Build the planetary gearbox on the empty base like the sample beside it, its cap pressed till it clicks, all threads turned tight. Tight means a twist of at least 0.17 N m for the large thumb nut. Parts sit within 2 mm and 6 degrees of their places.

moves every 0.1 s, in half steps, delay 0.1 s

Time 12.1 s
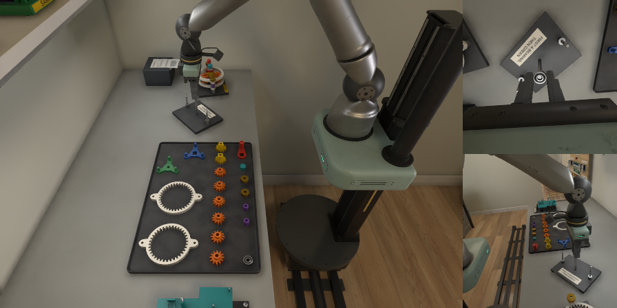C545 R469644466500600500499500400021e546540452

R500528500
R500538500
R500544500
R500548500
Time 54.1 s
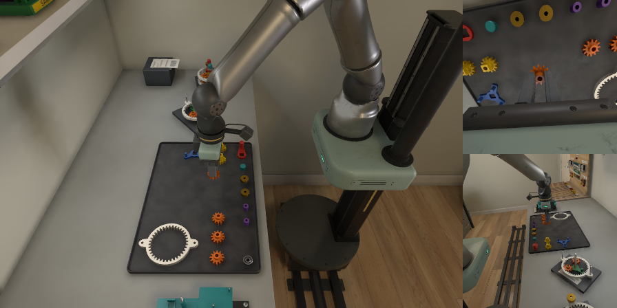C545 R487650388500600499491499400014e553538422

R475480595
R475480595502504498500
R473480595
R473478595500504500500
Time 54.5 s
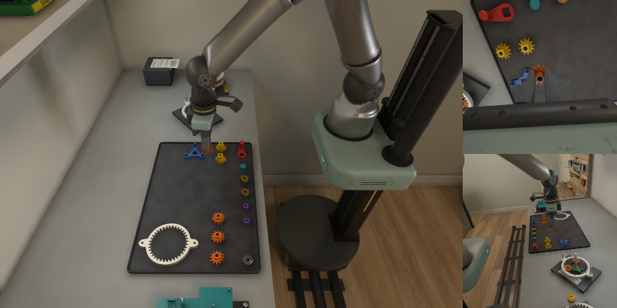C545 R481645410500600500488500401014e553536431

R475478597
R473480595500504502500
R473480595
R475482595502504500500
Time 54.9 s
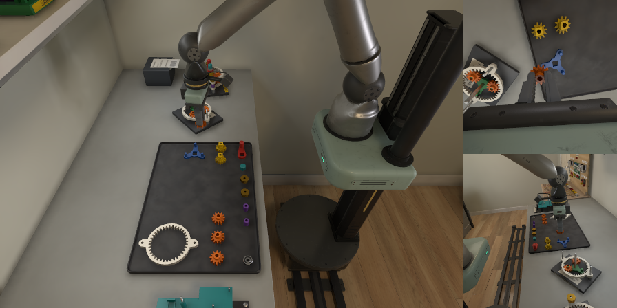C545 R475640431500600499485499401014e553535439

R473484597
R473490597500504500500
R475492597500504500500
R475496593
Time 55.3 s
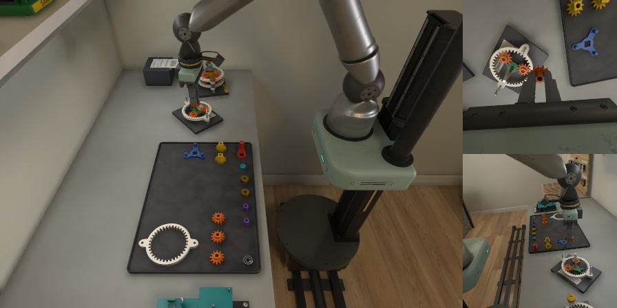C545 R470637453500600500483500402014e549537446

R475498589500504500500
R479512573
R488536544
R493556518
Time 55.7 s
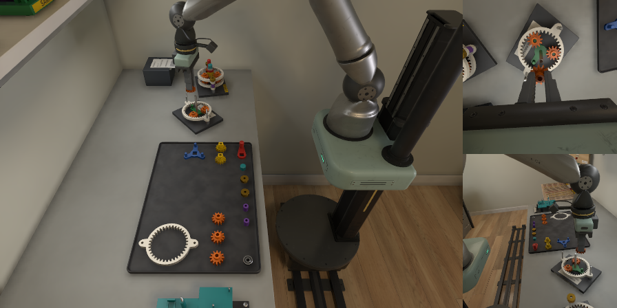C545 R465639471500600499481499402014e543542452

R498564506
R500558500
R500544498
R500528498
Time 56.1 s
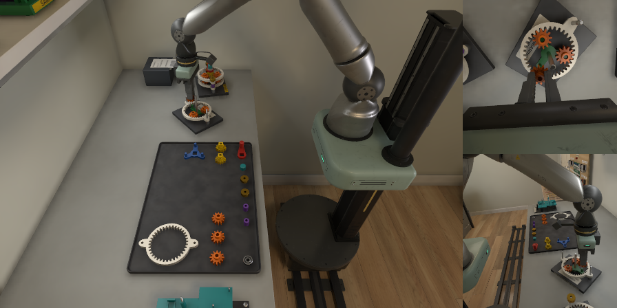C545 R464652472500600500481500402014e539546453

hold
hold
hold
hold
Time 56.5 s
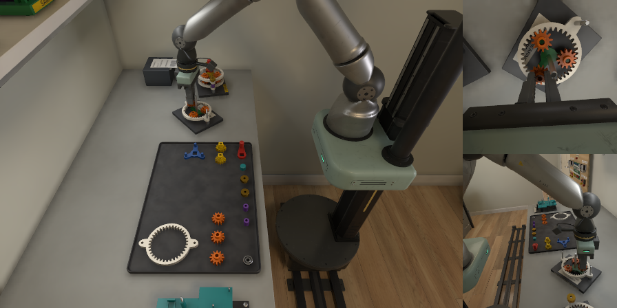C545 R464654472500600500481500402014e538546453

R500500502500498500500
R502502502500494500500
R502502500500494500500
R500502500
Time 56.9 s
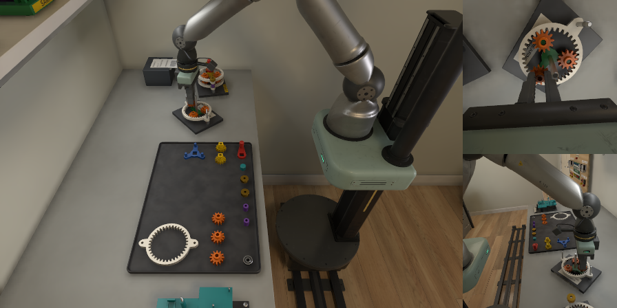C545 R465655472500600500484500401014e538546454

R500504500
R500506500
R500508500
R500508500
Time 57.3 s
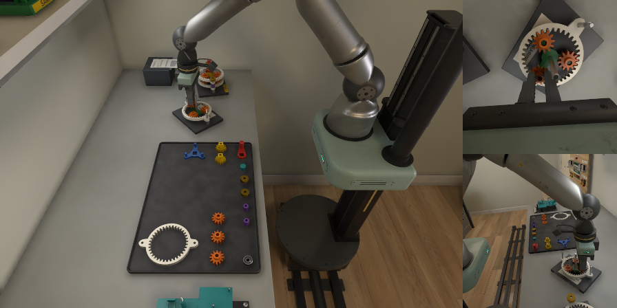C545 R465656472500600500484500401014e538547454

R500510500
R500510500
R500510500
R500508500
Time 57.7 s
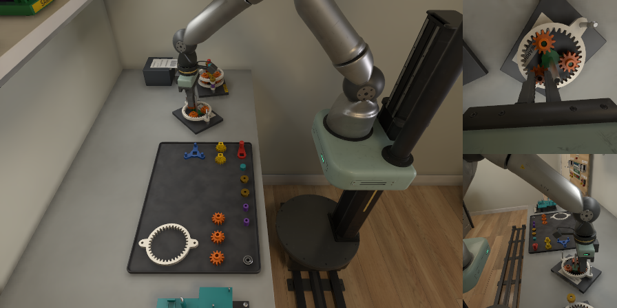C545 R465658472500600500484500401014e537548454

R500506500
hold
hold
hold
R500500500500500500510
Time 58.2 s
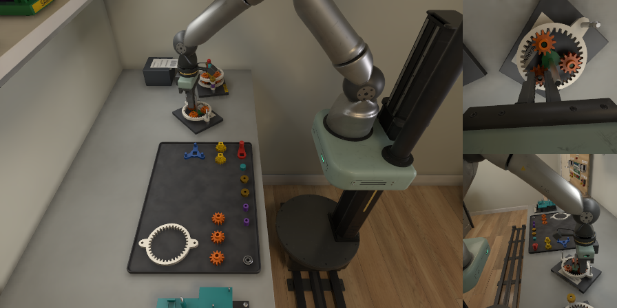C545 R465659472500600500484500401014e536548454

R500500500500500500508
hold
hold
R500492500
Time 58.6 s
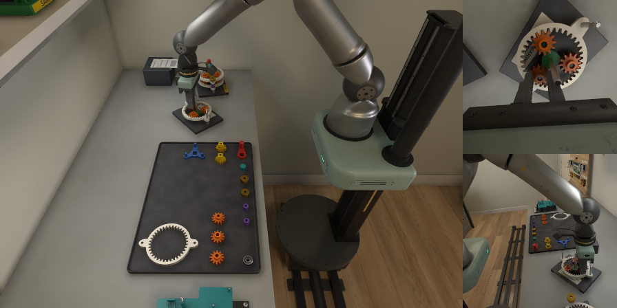C545 R465659472500600500484500401022e536548454

R500476500
R500452500
R500426500
R504422494500498500503
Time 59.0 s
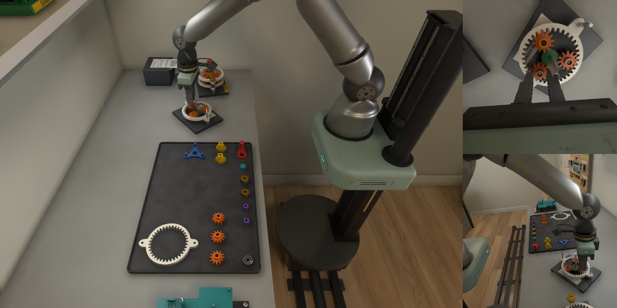C545 R465651472500600500484500401022e541544453

R513440482
R521466461500496500500
R536486435500494500500
R545500420500494500500
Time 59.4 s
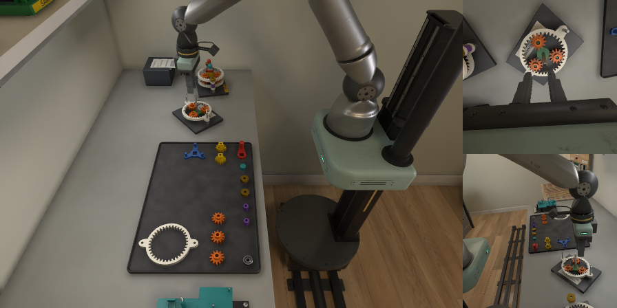C545 R468639466500600500487500401025e548538449

R549508416500492500500
R547514416500492500500
R547520416500494498500
R547530418500492498500
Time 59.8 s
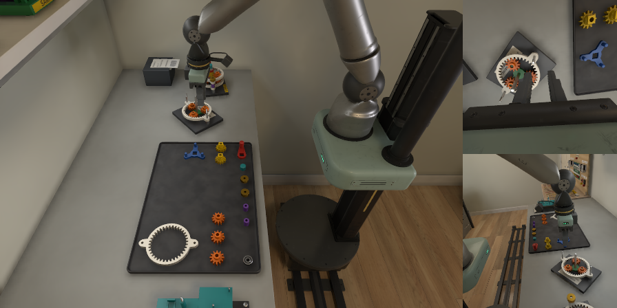C545 R479642447499600500492500400025e556534443

R547536420500492500500
R545540422500494500500
R541544427500494500500
R532546445500494500500
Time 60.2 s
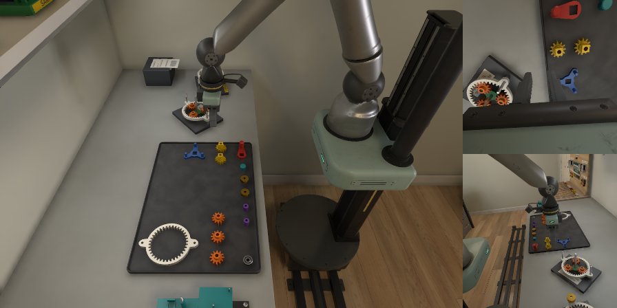C545 R489650429500600500497500400025e557533437

R519540469
R506526488
R502512498
R500502500
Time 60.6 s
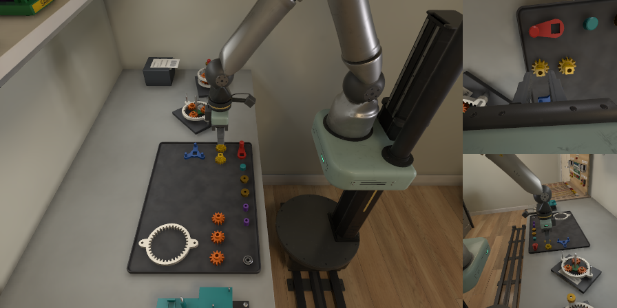C545 R492658423500600500499500400025e555534435

hold
hold
hold
R498508500500500500496
R498518500
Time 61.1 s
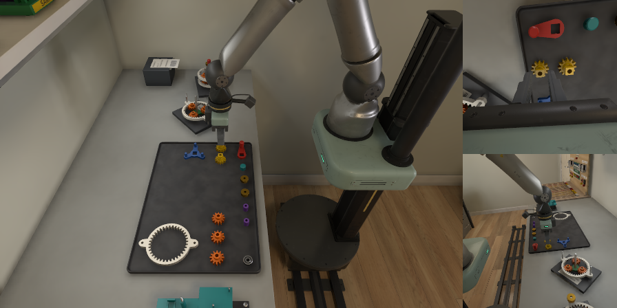C545 R492658423500600500499500400025e554535435

R498522500
R500520500
R500512500
hold
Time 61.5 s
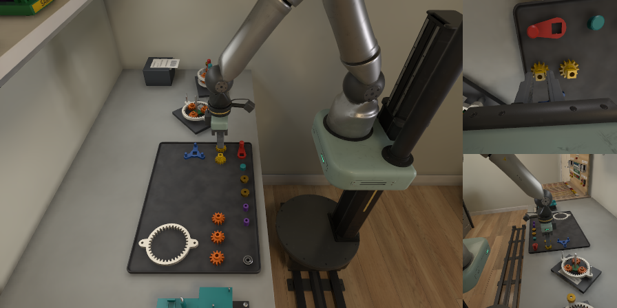C545 R492662423500600500499500400021e552536434

hold
R500500500500500500479
hold
hold
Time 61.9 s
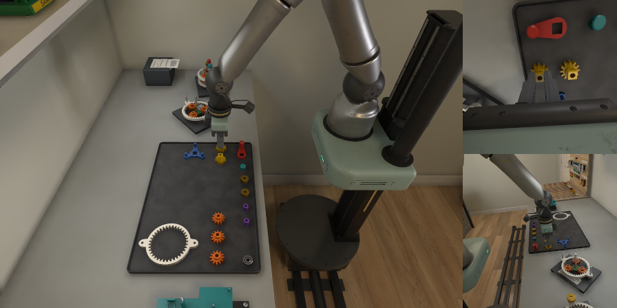C545 R492662423500600500499500400013e552536434

hold
R500498500
R500482500
R500460502
R496436510498506500500
R487420522498512500500
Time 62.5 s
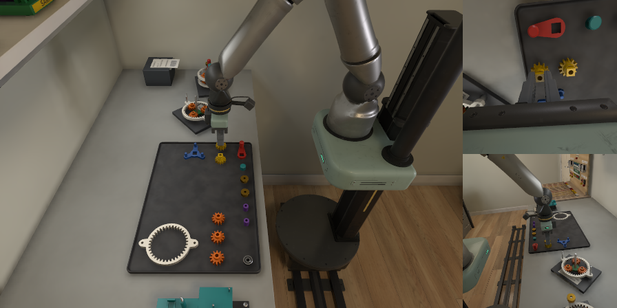C545 R492656423500600500499500400013e557533436

R479428541500522498500
R470448555500532498500
R466460563500536500500
R468464563500536500500
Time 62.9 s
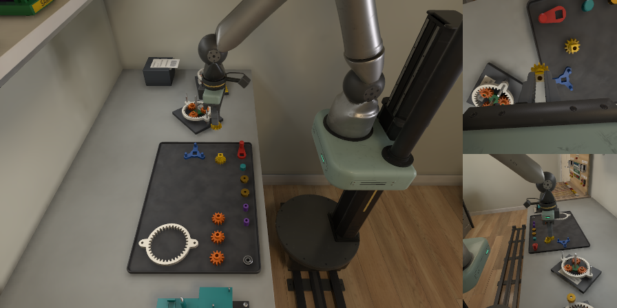C545 R487642433500600499479499402013e561531439

R466470563502536500500
R464478565502536500500
R466482563500536500500
R468486563500536500500
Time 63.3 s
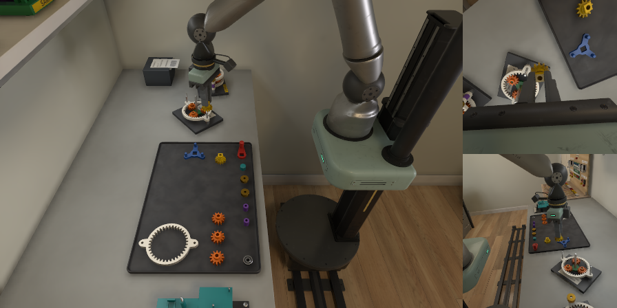C545 R479635447500600500453500412013e557533442

R466492563500536500500
R466496563500536502500
R470502557500532502500
R476506545500526500500
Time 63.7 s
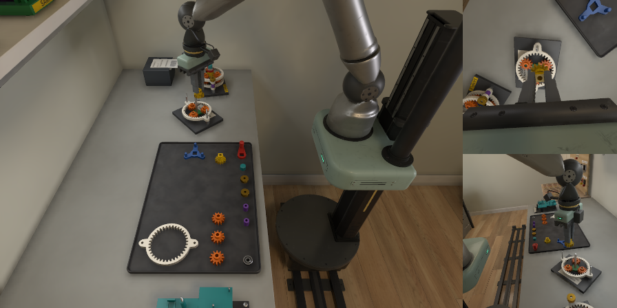C545 R472634461500600500430500428013e551536445

R485516527502516500500
R496526508
R500518500
hold
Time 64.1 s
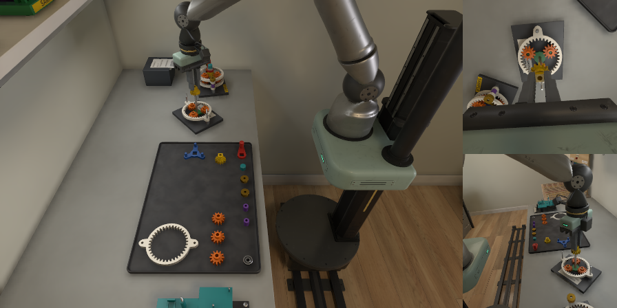C545 R469638466500600500423500436013e548538446

hold
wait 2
R502502498500498500500
R502504498500496500500
R500506500
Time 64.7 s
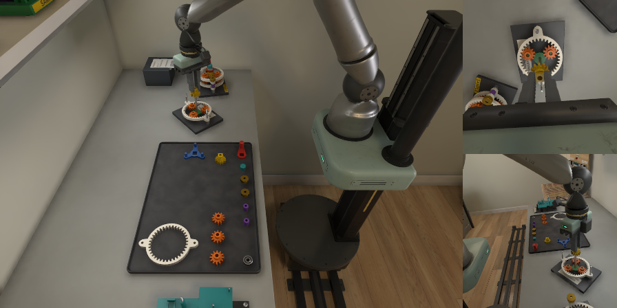C545 R470638466500600500424500435013e548538446

R500506500
R500506500
R500506500
hold
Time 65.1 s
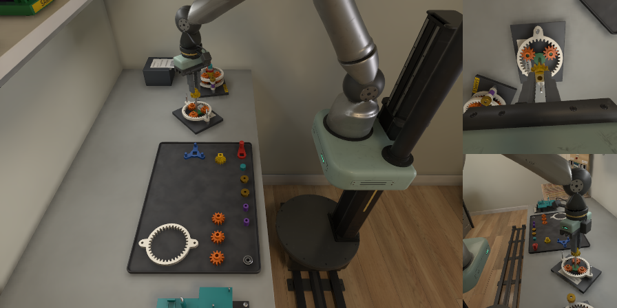C545 R469639466499600501425500434013e547539446

hold
hold
R500514500
R500530500
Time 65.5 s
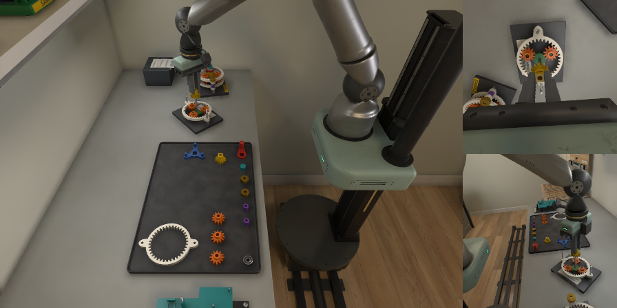C545 R469640466500600500425500434013e547539446

R500540500
R500544500
R500546500
R502542500
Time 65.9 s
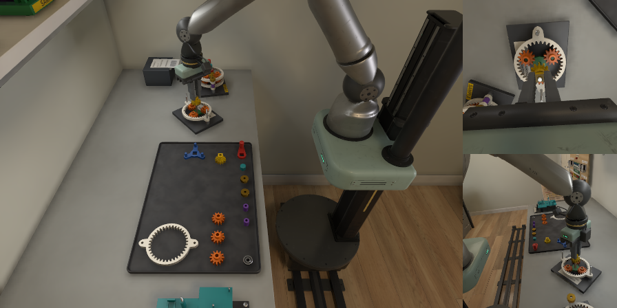C545 R469649466500600500425500434013e542542446

R502530500
R500516500
R500508500
hold
